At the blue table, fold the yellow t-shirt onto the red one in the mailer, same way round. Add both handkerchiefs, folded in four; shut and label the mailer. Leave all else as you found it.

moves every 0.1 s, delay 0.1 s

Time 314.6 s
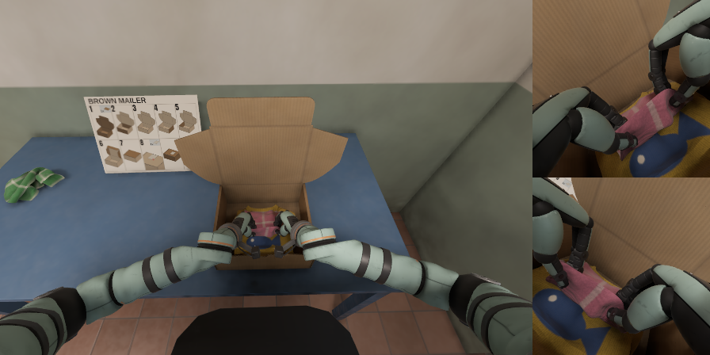C550 R510657328467594510488486598000t514535603i517547604m504548604e596614272 L491657327532594511495514401000t512470605i517458605m502459606e409617266 E498549

hold
L499499498500500500500
hold
L500498499
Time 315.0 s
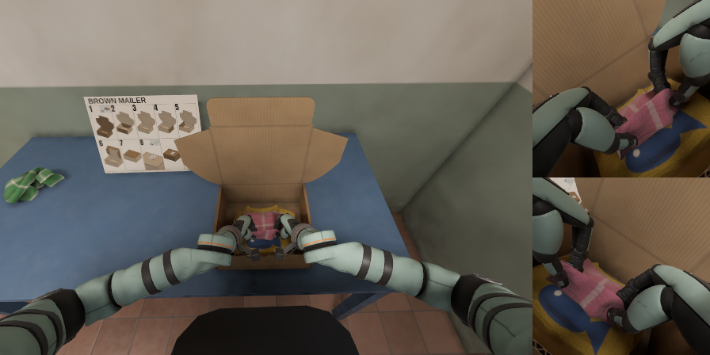C550 R510658326467594508488488599000t514535603i517547604m504548604e596614271 L491658326532594510495512401000t512470605i517458605m502459606e409617266 E498549

Lt502481493i499513495
Rt500502499i500498499m500501500 Lt501488496i500505498m501498499
Rt499490501i500508501m499509501 Lt500503498i500491500m500487500
Rt499482502i500514501m499514501 Lt499512499i499483500m500480500
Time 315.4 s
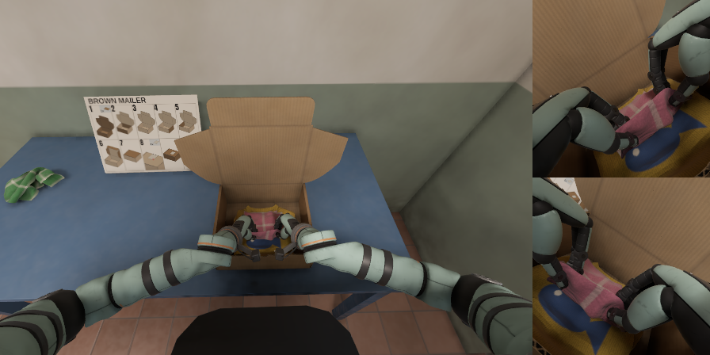C550 R510658327467594508488488599001t514534603i517548604m504549604e596614271 L491658326532594510495512401000t513470605i519458606m503456606e409617266 E498549

Rt499482502i500515501m500513501 Lt500515499i499480499m501485499
Lt500513500m501489500
Ri500504500 Lt500506500i499493500
Rt500498500
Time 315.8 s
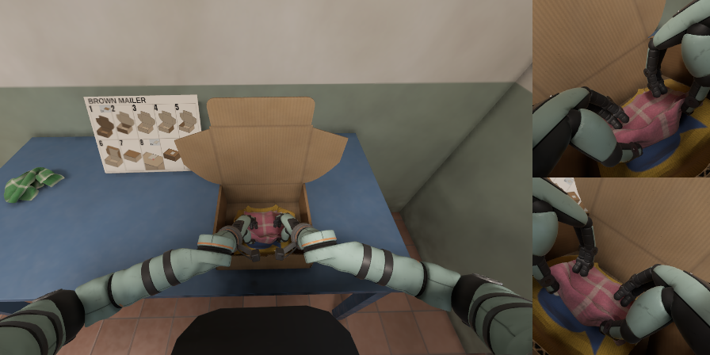C550 R510658327467594508488488599033t513517605i517562605m504562605e596614271 L491658326532594510495512401032t513483604i518438605m504439605e409617266 E498549

hold
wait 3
R500499498
R500498495 L500498496
R500498492499500499500 L500497491499500500500
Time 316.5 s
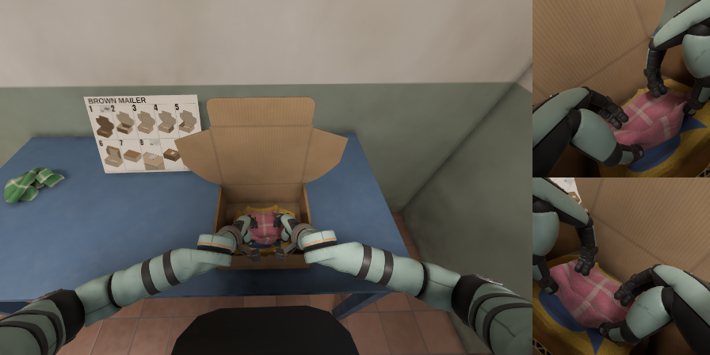C550 R510658326467594508488488599034t513516605i517563605m504563605e596614271 L491658325532594510495512401034t513484604i518438605m504437605e409617266 E498549

R500497488498500499500 L500496487498500500500
R500494486498500500500 L500495486498500499500
R501491488498500500500 L500492488498500500500
R500488491 L500488492
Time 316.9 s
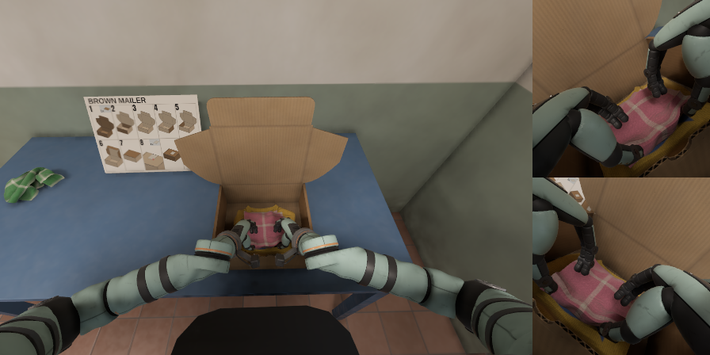C550 R510656321467594505488490599034t513516605i517563605m504563605e597615269 L491656320532594507495510401034t513484604i518438605m504437605e408618263 E498549

R500485495 L501485495e498497503
R500483497 L500484497
R501483498 L499483498
R502483498500499499500 L498483497500500501500
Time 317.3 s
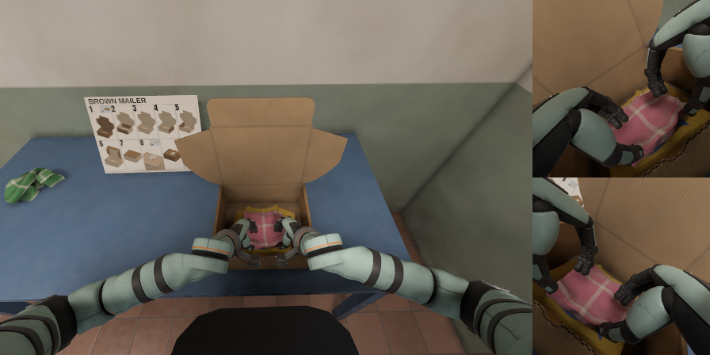C550 R510650319467594505488491599034t513516605i517563605m504563605e598614269 L491650319532595507495509401034t513484604i518438605m504437605e407617263 E498549

R504483498500499497500e503495508 L496483498500501503500
R506484498501499496500e503494508 L494483498501501504500
R506484499501499495500 L494484498501501505500
R506483499501499495500 L494484499500502505500
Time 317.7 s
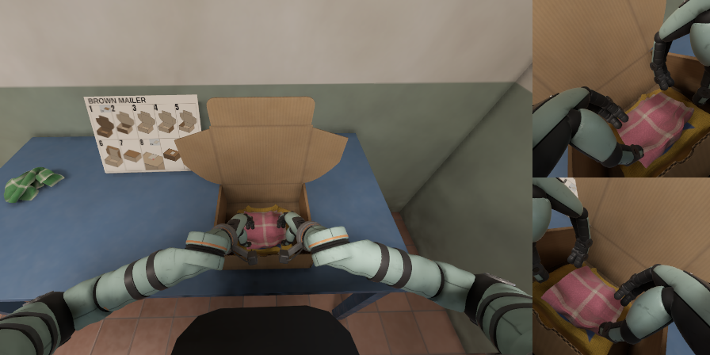C550 R512643319472596505486491599034t513516605i517563605m504563605e599612271 L489643318528596507493509401034t513484604i518438605m504437605e407617265 E498549

R507484499501498495500 L493484499500502505500
R507484499501498495500 L493484498501501505500
R506484499501499495500 L494484498501501505500e500496508
R506484499501499495500 L494484498500501505500
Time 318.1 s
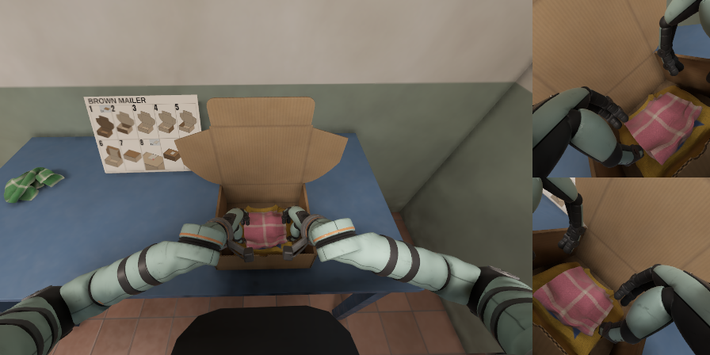C550 R516637319479598506483491598034t513516605i517563605m504563605e600610274 L486637318520598507490509401034t513484604i518438605m504437605e406615267 E498549

R507484499501499495500 L493484499500501505500
R507484499501499495500 L493484499500501505500
R506485499500499495500 L494485498501501505500
R505486499500499495500 L494486498501501505500
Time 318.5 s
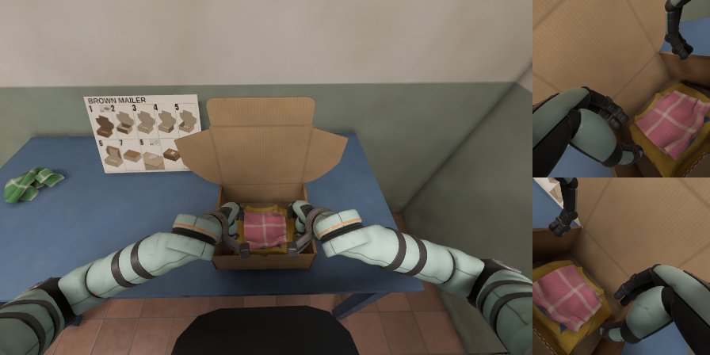C550 R519630319486599507481491598034t513516605i517563605m504563605e600608276 L483630318513599507488509401034t513484604i518438605m504437605e407614270 E498549

R504489498501499496500e501494507 L495489499500501503500
R503492499 L497492499500501502500
R502496499500500499500
hold
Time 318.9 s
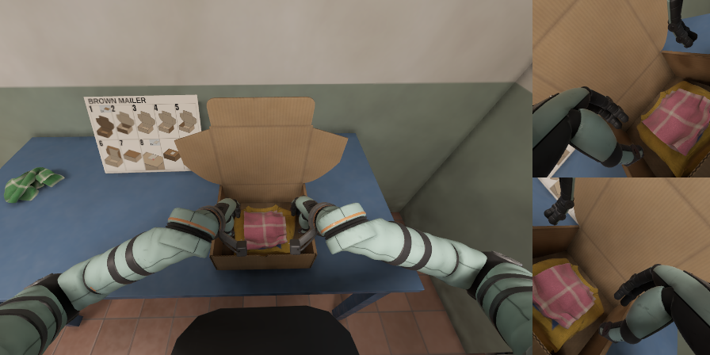C550 R521627319491599507480491597034t513516605i517563605m504563605e600606279 L481626317509599507486509401034t513484604i518438605m504437605e407613272 E498549

hold
hold
B500501500
B501506501
B501512502
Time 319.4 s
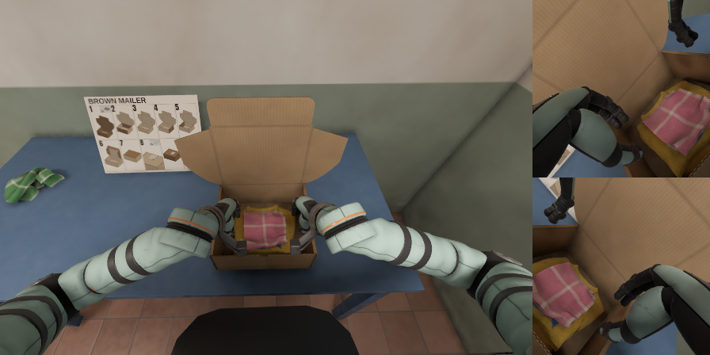C550 R521627319491599507480491597034t513516605i517563605m504563605e600606279 L481626317508599507486509401034t513484604i518438605m504437605e407613272 E498549

B502518503
R495498499 B502524504
B503531505
B503537506
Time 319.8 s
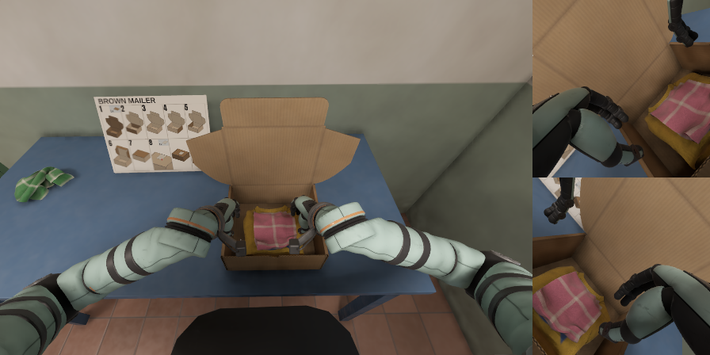C550 R520627319491599507480491597034t513516605i517563605m504563605e601606279 L480626317508599507486508401034t513484604i518438605m504437605e408613272 E498549

B504541507
B504546508
B504551508
B505555509
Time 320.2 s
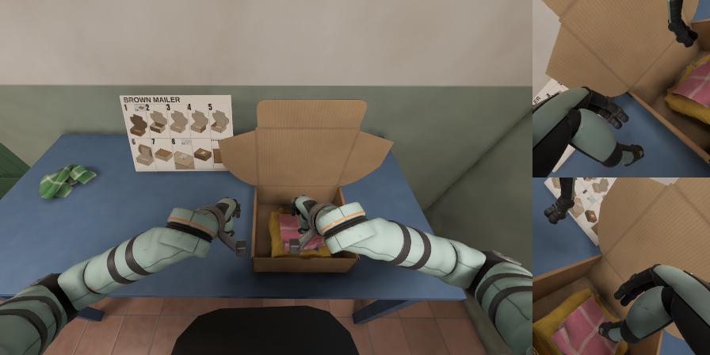C550 R521627319491599507480491597034t513516605i517563605m504563605e602606279 L481626317508599507486508401034t513484604i518438605m504437605e409613272 E498549

B506559510
B505562510
B505565510
B506568511
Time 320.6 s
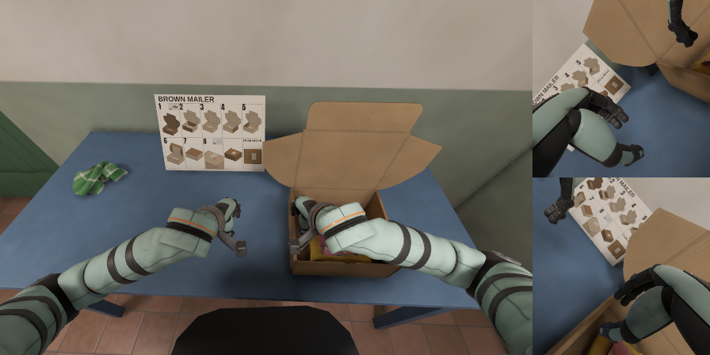C550 R521627319491599507480491597034t513516605i517563605m504563605e604606278 L481627317508599507486508401034t513484604i518438605m504437605e411613271 E498549

B506569512
B506570512
B506571511
B506571511
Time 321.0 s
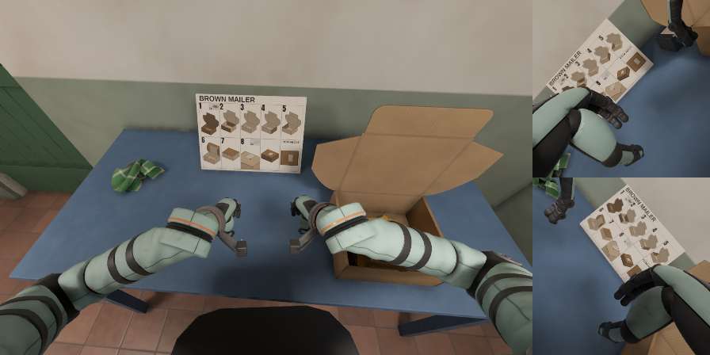C550 R521627319491599507480491597034t513516605i517563605m504563605e604606278 L481626317508599507486509401034t513484604i518438605m504437605e411613272 E498549

B506570512
B506569512
B506568511
B506566510
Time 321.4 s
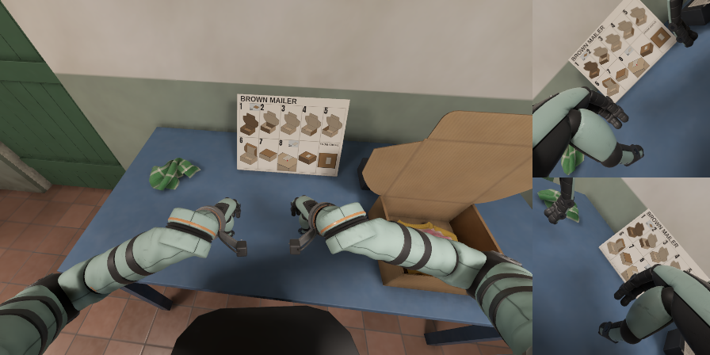C550 R521626319491599507480491597034t513516605i517563605m504563605e605606278 L481626317509599507486509401034t513484604i518438605m504437605e412613272 E498549

B506563510
B505560510
B505556510
B505552509
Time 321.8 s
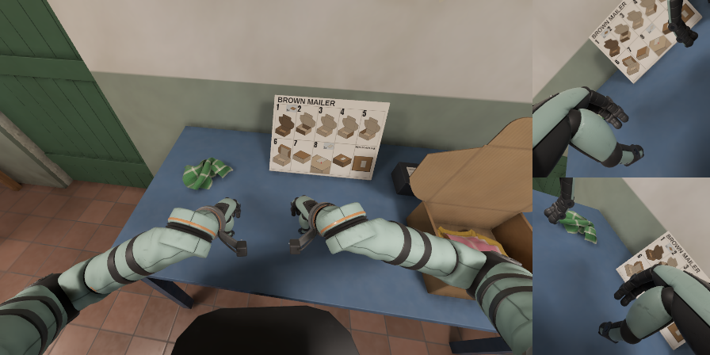C550 R521627319491599507480491598034t513516605i517563605m504563605e604606278 L481627317509599507486508401034t513484604i518438605m504437605e411613271 E498549

B504547508
B503542507
B503537506
B503532505
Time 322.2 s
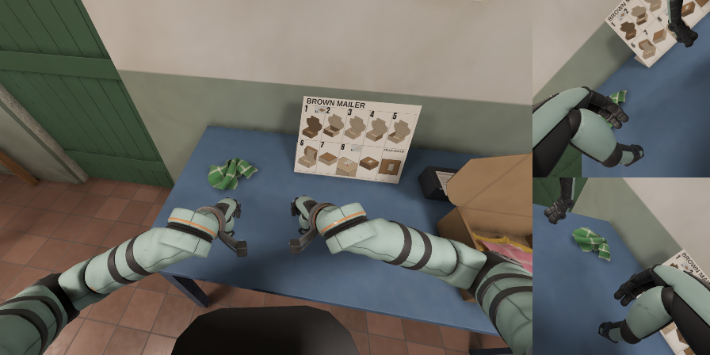C550 R521626319491599507480491598034t513516605i517563605m504563605e603606279 L481627317509599507486509401034t513484604i518438605m504437605e411613272 E498549

B503526504
B502520503
B501514502
B501507501
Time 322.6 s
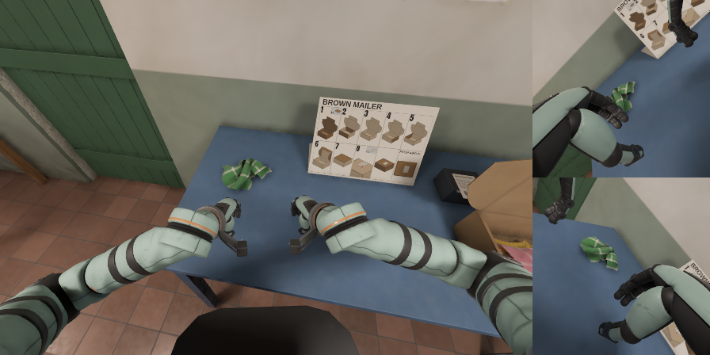C550 R521626319491599507480491598034t513516605i517563605m504563605e602606279 L481627317509599507486508401034t513484604i518438605m504437605e409613272 E498549

hold
hold
hold
hold
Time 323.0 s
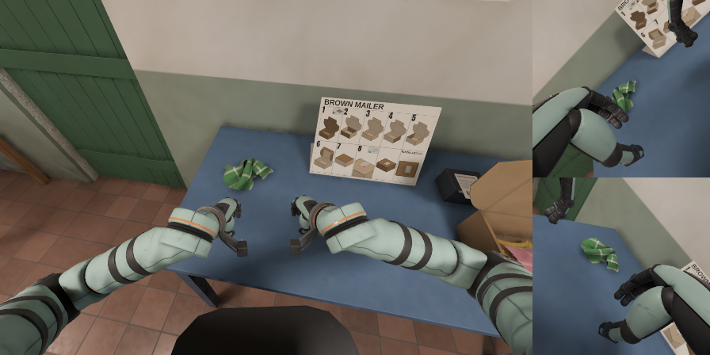C550 R521627319491599507480491598034t513516605i517563605m504563605e600606279 L481626317508599507486509401034t513484604i518438605m504437605e407613272 E498549

hold
hold
hold
hold
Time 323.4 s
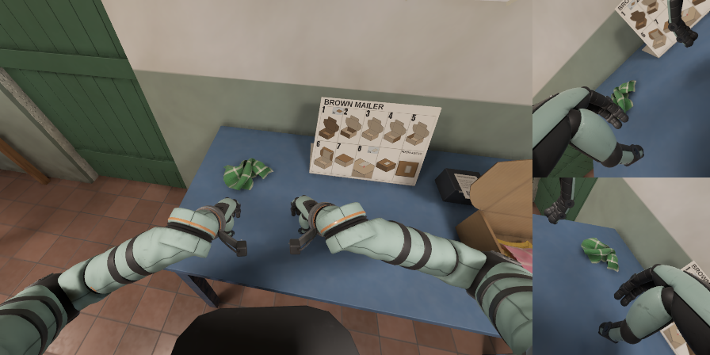C550 R521626319491599507480491597034t513516605i517563605m504563605e601606279 L481627317509599507486509401034t513484604i518438605m504437605e408613272 E498549

hold
R500500499e498505497 L501500499e503506496
R500506499e493520490 L500506499e510521488
R500515499e489535485 L499514499e517536482
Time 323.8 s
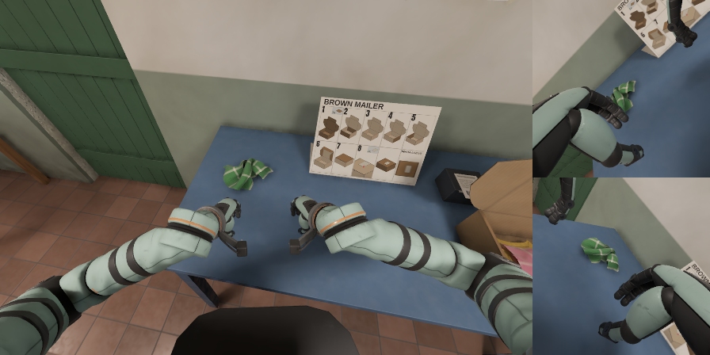C550 R521627319491599507479491597034t513516605i517563605m504563605e600607279 L481627317509599507486509401034t513484604i518438605m504437605e408614271 E498549

R499521499e487543483 L500521499e521543479
R499525499500500500500e486543481 L500525499500500500500e521542477
R500523499e487539483 L500524499e519537479
R500518499e488534488 L500519499e518533485
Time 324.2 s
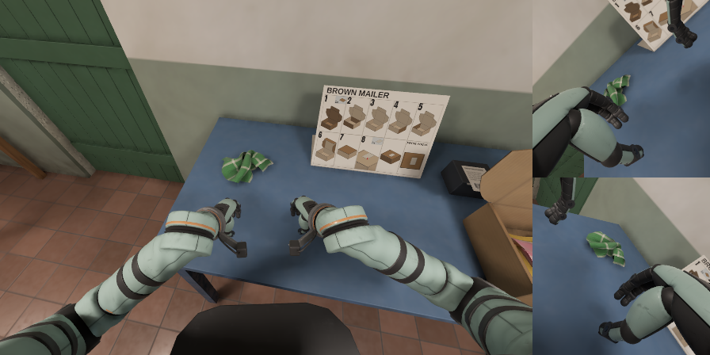C551 R521628316491599506479492598034t513516605i517563605m504563605e595614269 L481628315509599507486508401034t513484604i518438605m504437605e416621259 E498549

R500518499e487534488 L500517499e520532485
R500518499e485535486 L500517499e523532484
R500516499e480536484 L500516499e528532481
R499511499e473537483 L500512499e535530481
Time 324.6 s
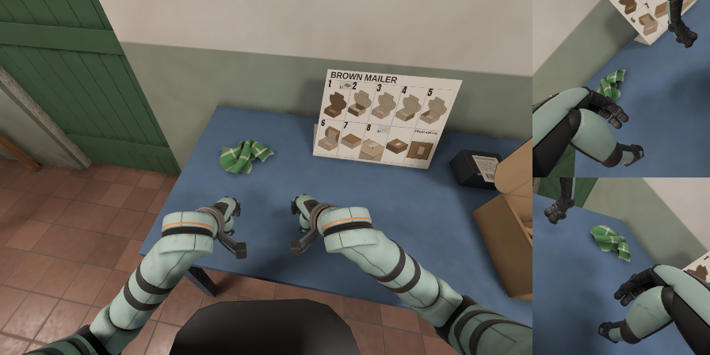C553 R521627313491599506480492598034t513516605i517563605m504563605e589620259 L481627311509599507486508401034t513484604i518438605m504437605e425626248 E498549

R499504498501500500500e471529483 Le537521482
Re482514488 Le523509488
R500498499
hold
